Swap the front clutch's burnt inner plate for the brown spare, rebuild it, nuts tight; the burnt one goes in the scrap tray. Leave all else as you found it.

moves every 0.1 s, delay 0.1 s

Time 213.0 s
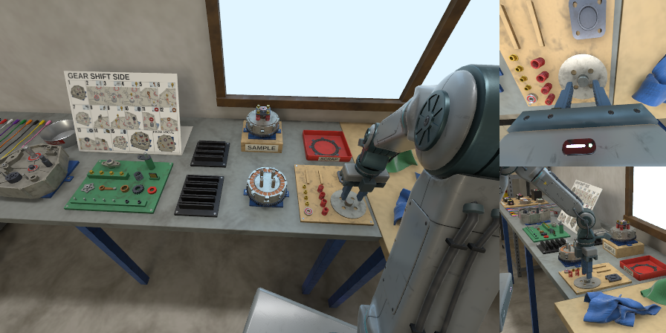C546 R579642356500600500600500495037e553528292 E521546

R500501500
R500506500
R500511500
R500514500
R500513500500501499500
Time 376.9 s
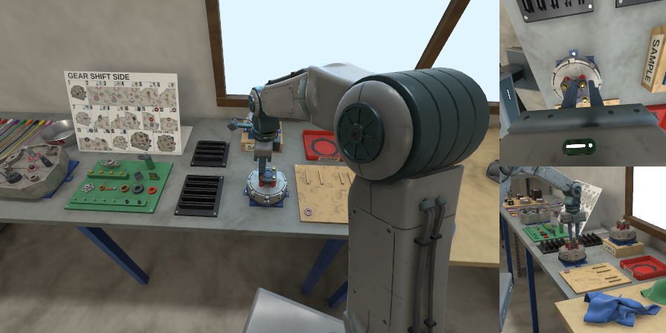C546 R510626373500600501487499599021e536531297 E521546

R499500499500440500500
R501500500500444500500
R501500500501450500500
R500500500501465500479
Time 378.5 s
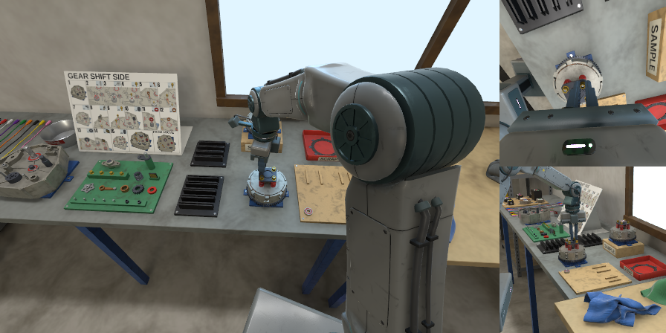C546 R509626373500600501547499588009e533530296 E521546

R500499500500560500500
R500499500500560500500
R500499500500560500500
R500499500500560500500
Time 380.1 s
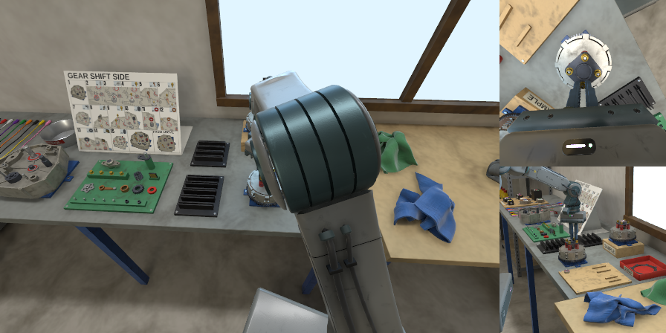C546 R509626373500600501425500434009e512534291 E521546

R500499500501516500500
hold
hold
R500499500500500500512
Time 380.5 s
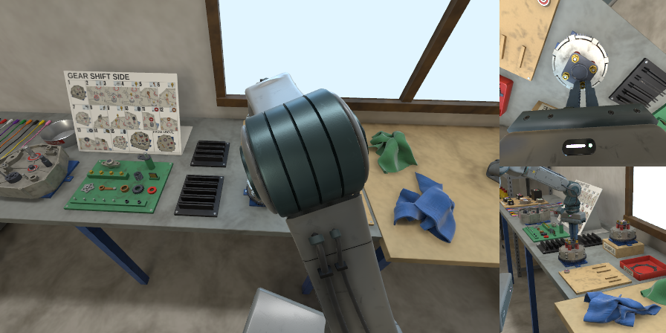C546 R509626373500600501416501446009e511534290 E521546

hold
hold
hold
R501500500500496500500
R501500500500475500500e504499501
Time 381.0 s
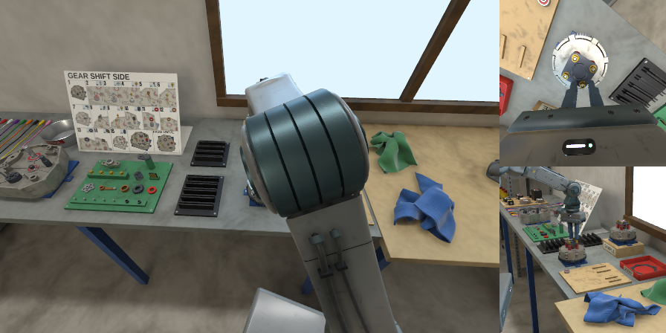C546 R509626373500600501416501445021e512534290 E521546

R500500500500453500500
R500500500500442500500
R501499500500440500500
R500500499500440500500
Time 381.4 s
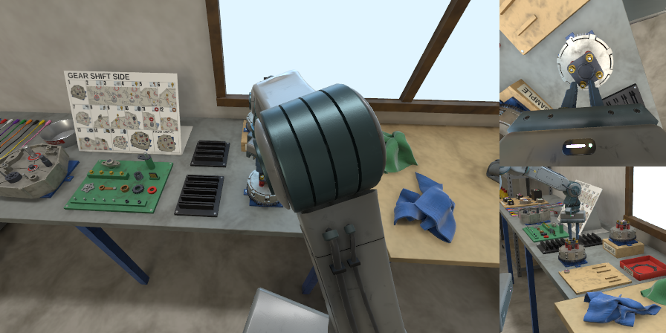C546 R509626373500600501470501405021e517533292 E521546

R500500499500440500500
R500500500500440499500
R500500500500440499500
R500499500500440500500
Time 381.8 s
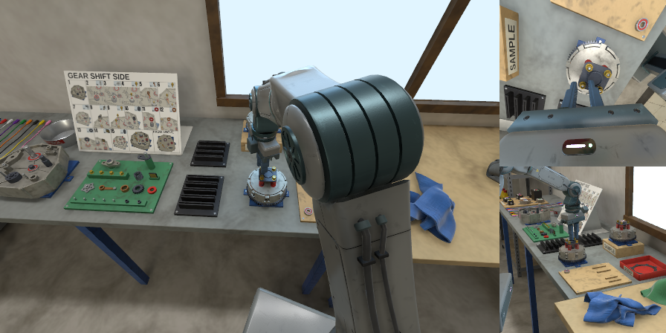C546 R509626373500600501556501417021e523531293 E521546

R501499500500440500500
R501500500500440500500e509499503
R500501500500440500500
R500500499500440500500
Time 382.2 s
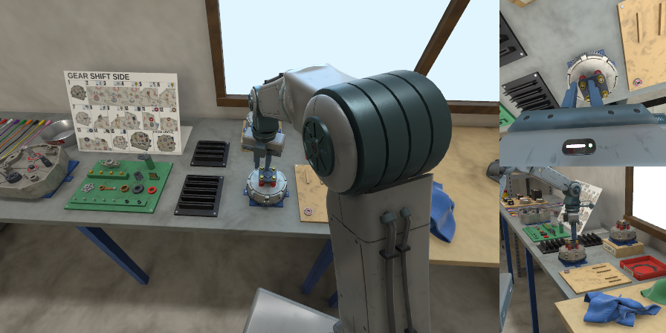C546 R509626373500600501600500491021e528531294 E521546

R501499500500440500500
R500500500500440499500
R499500500500440499500
R500500500500440500500
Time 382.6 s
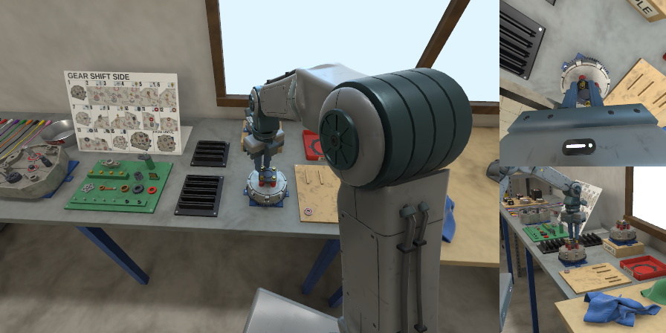C546 R509626373500600501569499572021e533531296 E521546

R501500500500440500500
R501500500500440500500
R500500500500440500500e507500502
R500500500500440500500
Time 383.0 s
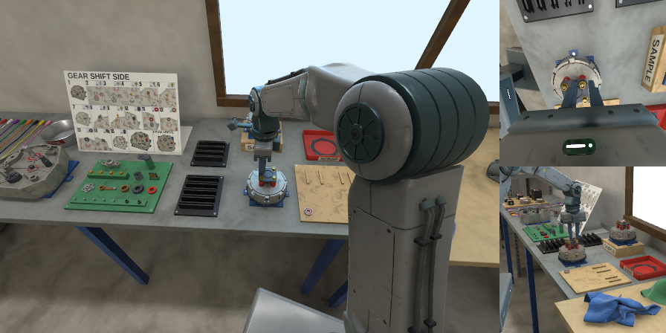C546 R510626373500600501487499599021e537531297 E521546

R500500499500441500500
R500500500500447500500
R500500500501456500479
R500500500501474500500
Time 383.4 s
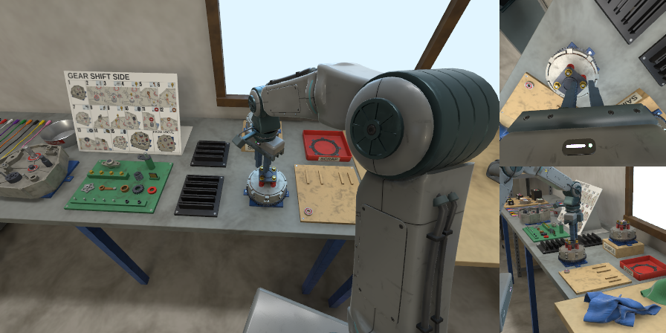C546 R509626373500600501419499558020e541531298 E521546

hold
hold
R500499500500504500500
R500499500500525500500
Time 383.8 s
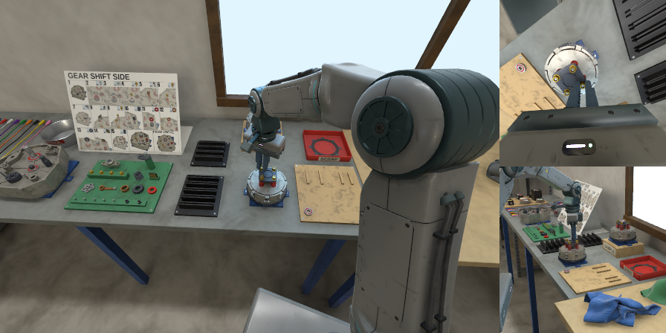C546 R509626373500600501411499546009e541531298 E521546

R500499500500548500500
R500499500500558500500
R500499500500560501500
R500499500500560501500
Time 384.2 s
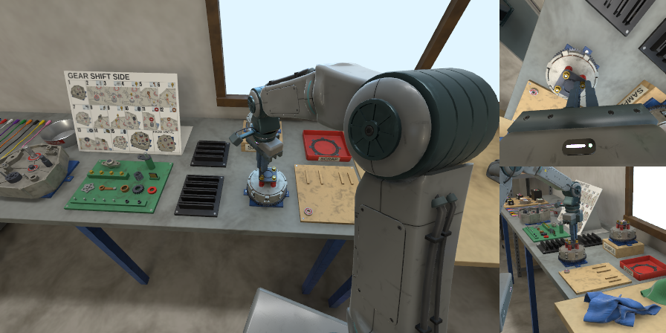C546 R509626373500600501460499592009e537531297 E521546

R500499500500560501500
R500499500500560500500
R500499500500560500500
R500499500500560501500e487500496
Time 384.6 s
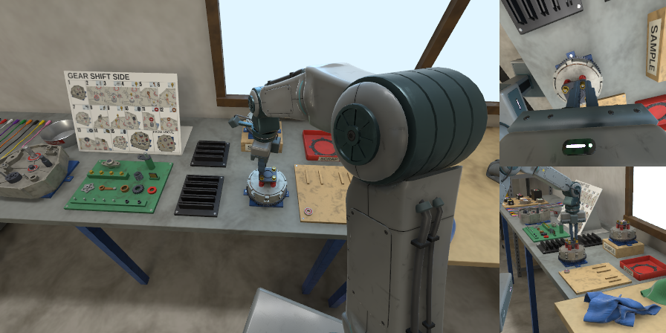C546 R509626373500600501547499588009e533530296 E521546

R500499500500560501500
R500499500500560500500
R500499500500560500500
R500499500500560501500
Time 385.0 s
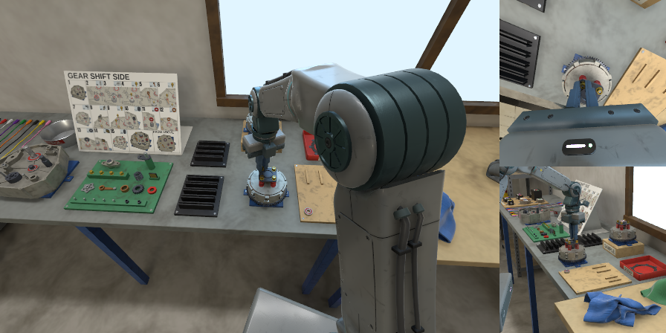C546 R509626373500600501598500519009e528531294 E521546

R500499500500560501500
R500499500500560501500
R500499500500560500500
R500499500500560500500e485503497
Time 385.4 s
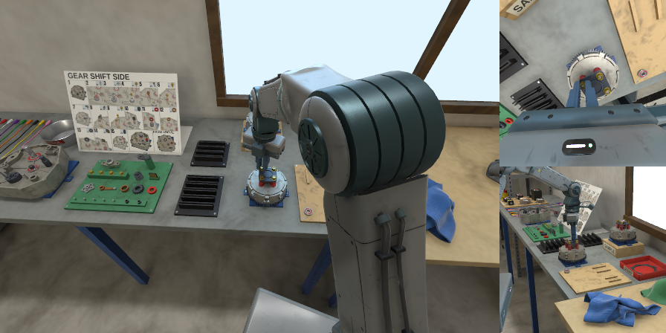C546 R509626373500600501576501436009e524531293 E521546

R500499500500560500500
R500499500500560501500
R500499500500560501500
R500499500500560500500
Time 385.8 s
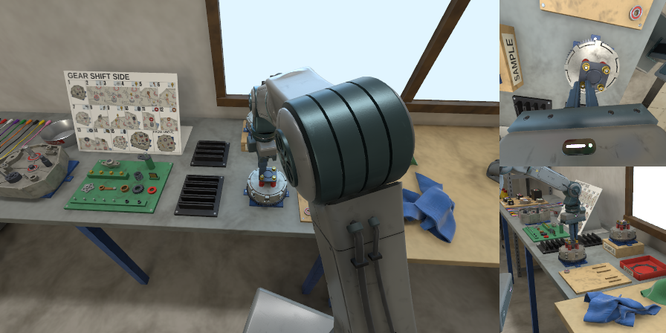C546 R509626373500600501498501400009e518532292 E521546

R500499500500559500500
R500499500500553500500
R500499500500544500500e485505497
R500499500500526500500
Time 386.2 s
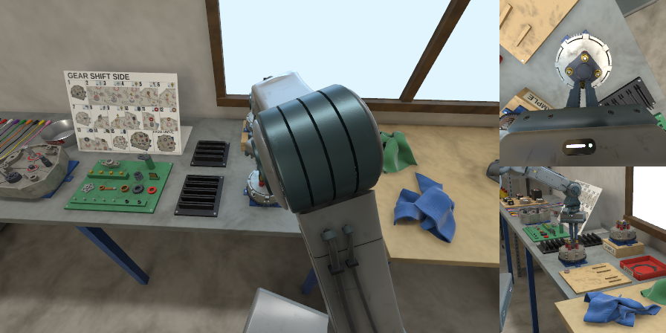C546 R509626373500600501425501434009e512534291 E521546

R500499500500509500500
hold
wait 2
R500498500
hold
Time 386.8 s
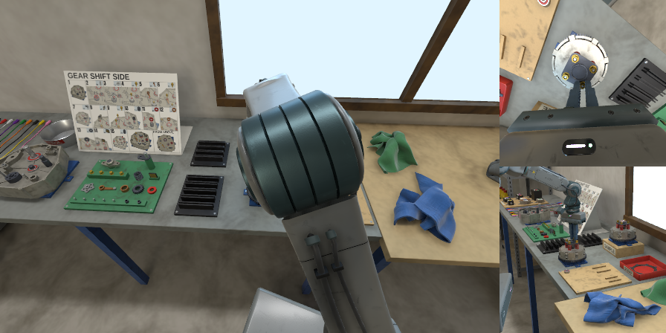C546 R509626373500600501416500445009e511535290 E521546

R500497500
hold
hold
R500497500500500500512
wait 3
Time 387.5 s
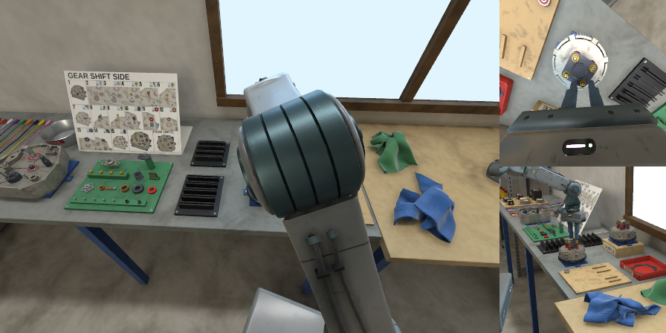C546 R509625373500600501416501446021e511535290 E521546

R500501499500487500500
R500501499500463500500
R501500500500446500500
R501500500500441500500
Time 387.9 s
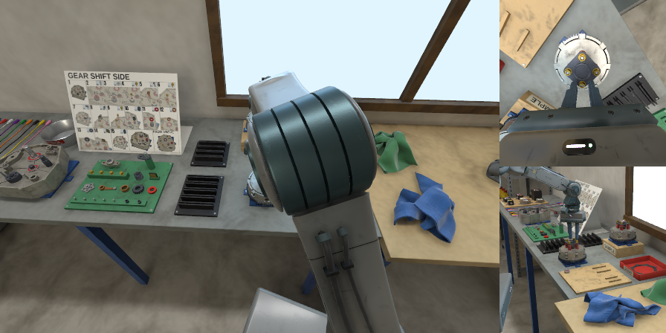C546 R509626373500600501450501414021e515533291 E521546

R500500500500440500500
R500500500500440500500
R500499500500440500500
R500499500500440500500
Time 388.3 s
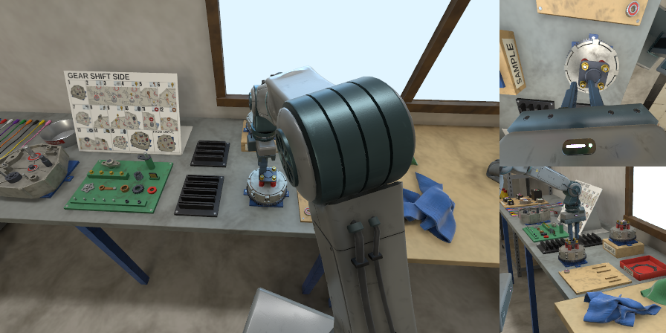C546 R509626373500600501536501407021e521532292 E521546

R500500500500440500500
R501500500500440500500
R501500500500440500500e509498502
R500500500500440500500
